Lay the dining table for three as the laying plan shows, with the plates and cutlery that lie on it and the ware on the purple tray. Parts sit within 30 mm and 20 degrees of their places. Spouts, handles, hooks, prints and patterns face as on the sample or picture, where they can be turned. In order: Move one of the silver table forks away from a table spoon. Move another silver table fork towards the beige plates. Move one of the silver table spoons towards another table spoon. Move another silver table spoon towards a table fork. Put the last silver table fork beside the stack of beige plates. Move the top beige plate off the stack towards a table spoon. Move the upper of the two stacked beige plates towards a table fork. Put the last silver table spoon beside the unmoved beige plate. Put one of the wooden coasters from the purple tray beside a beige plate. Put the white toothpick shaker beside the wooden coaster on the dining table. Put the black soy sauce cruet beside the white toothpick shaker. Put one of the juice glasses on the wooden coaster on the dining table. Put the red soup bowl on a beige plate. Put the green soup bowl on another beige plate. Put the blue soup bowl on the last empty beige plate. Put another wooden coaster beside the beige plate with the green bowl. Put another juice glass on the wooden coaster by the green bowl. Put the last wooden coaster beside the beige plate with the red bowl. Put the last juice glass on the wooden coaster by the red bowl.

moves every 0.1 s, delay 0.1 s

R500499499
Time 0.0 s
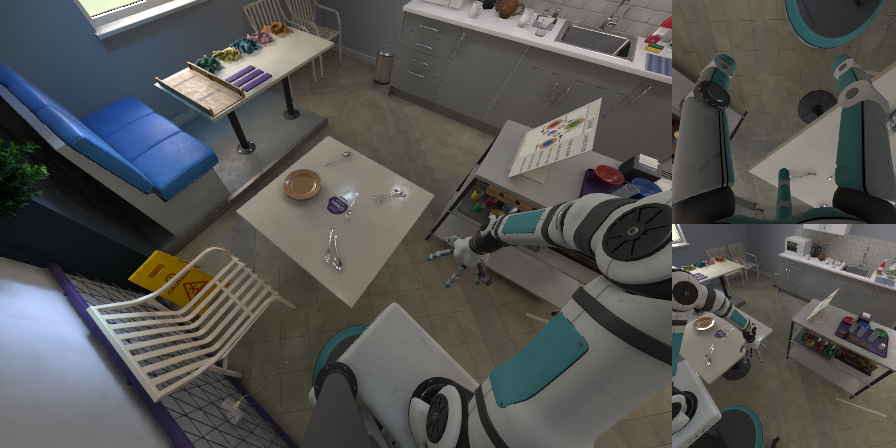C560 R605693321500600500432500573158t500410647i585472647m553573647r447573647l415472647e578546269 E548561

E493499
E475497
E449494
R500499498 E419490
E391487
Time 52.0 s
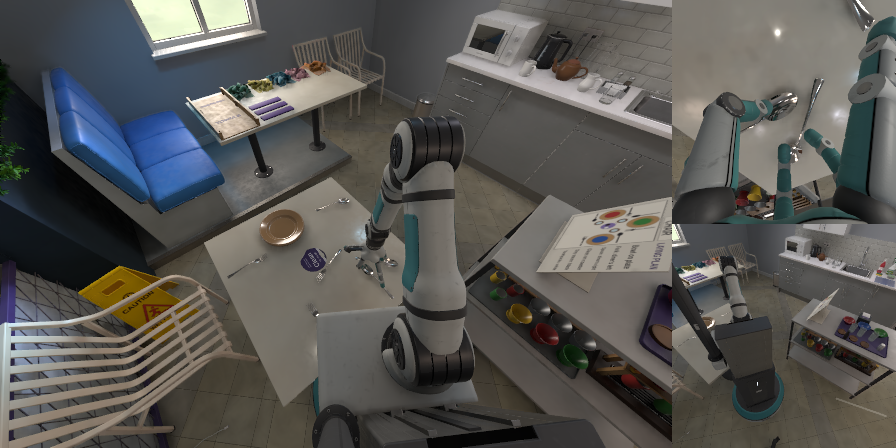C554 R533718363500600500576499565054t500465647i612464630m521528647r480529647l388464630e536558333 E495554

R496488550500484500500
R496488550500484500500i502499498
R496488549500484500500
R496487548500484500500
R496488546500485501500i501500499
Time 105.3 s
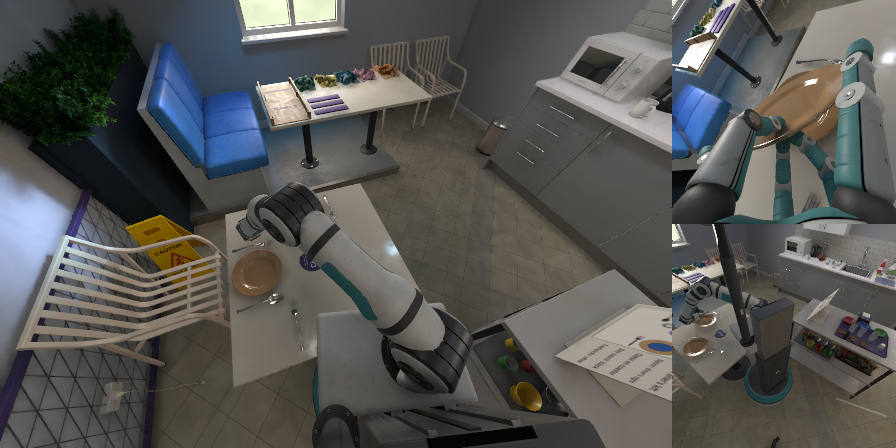C554 R441694411528554579482584449004t500489644i599468641m505508642r493507642l400467640e478585318 E495554

hold
hold
R501498499502500499500 B494499506
B483496517
Rt500520485m492487490r510489491 B470492529
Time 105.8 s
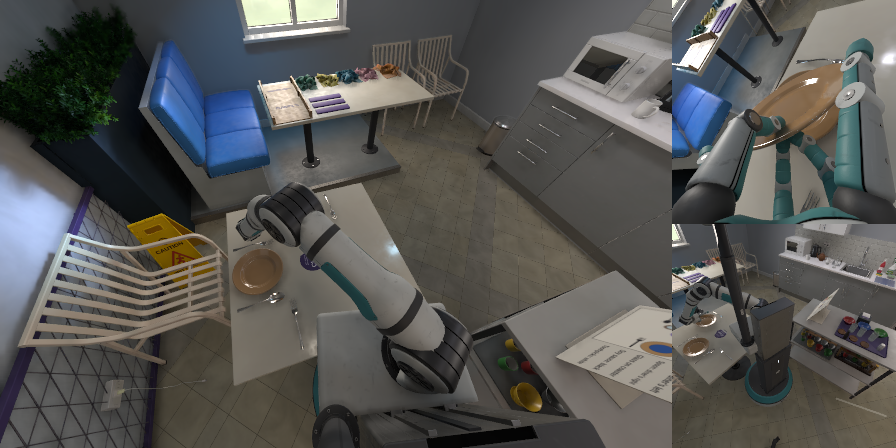C554 R441694411528554579482584449004t500489644i599468641m505508642r493507642l400467640e478585317 E495554

B459488540
B450485548
B445484554
B441483558
B440482560
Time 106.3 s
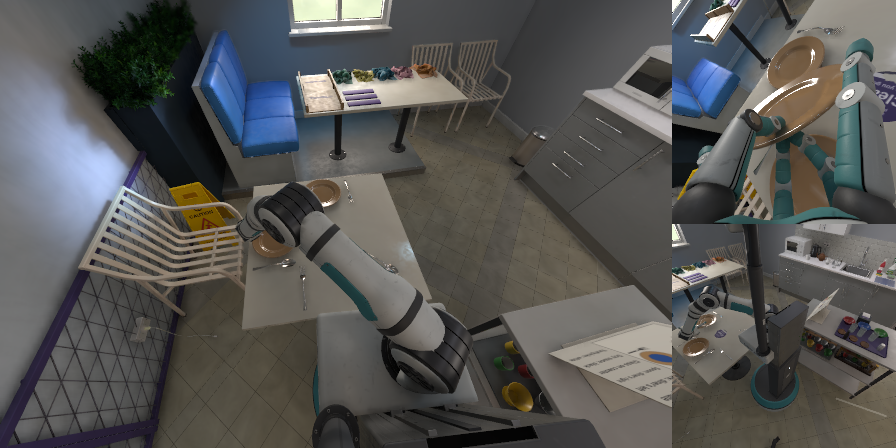C554 R441693411528553580482585450004t500489644i599468641m505508642r493507642l400467640e479585323 E495554

B441482559
B445483556
B452485549
B460488541
B470492530
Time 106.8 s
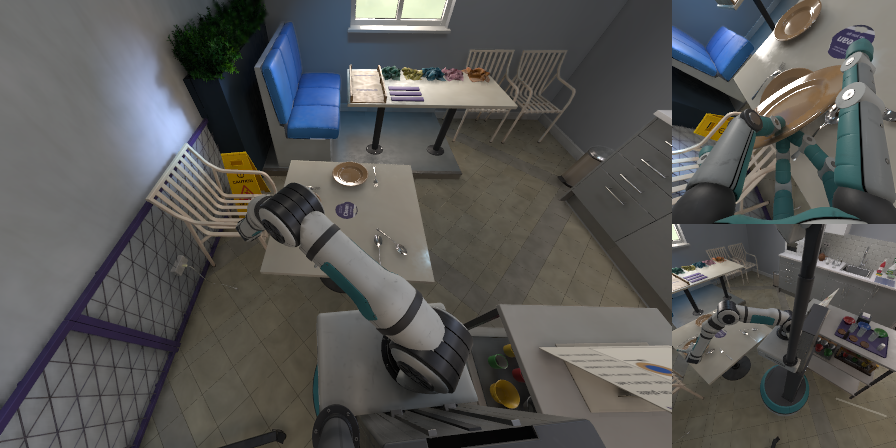C554 R441693412528553580482585450004t500489644i599468641m505508642r493507642l400467640e478585323 E495554

B482495519
hold
hold
hold
hold
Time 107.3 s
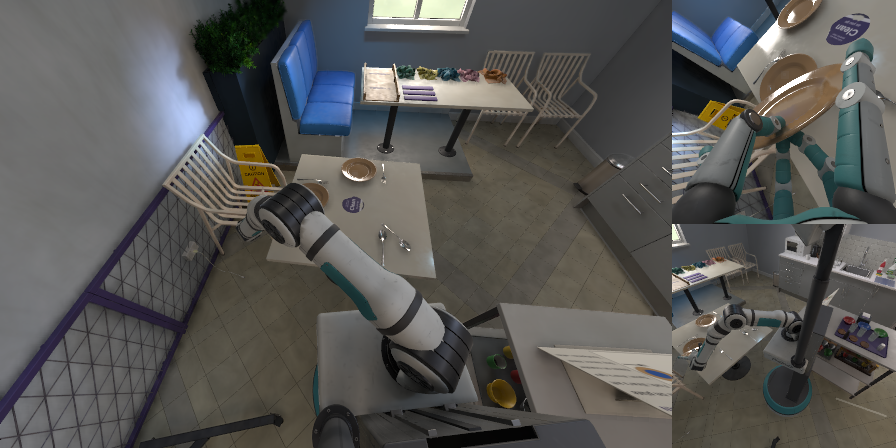C554 R441694412528553580482585450004t500489644i599468641m505508642r493507642l400467640e478586318 E495554

hold
hold
hold
hold
R513498495501504500500
